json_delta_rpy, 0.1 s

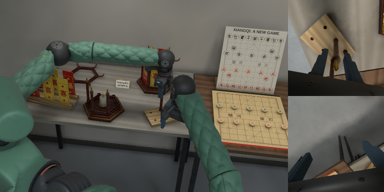R 498 -434 300, 0 0 -100, 0 100 0, 110. L 859 -189 134, 0 0 -100, 100 0 0, 34. Base. Camera -432 -790 1256, 68 37 -63, 51 -86 4

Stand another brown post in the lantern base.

{"left": {"grip": 0.08}}
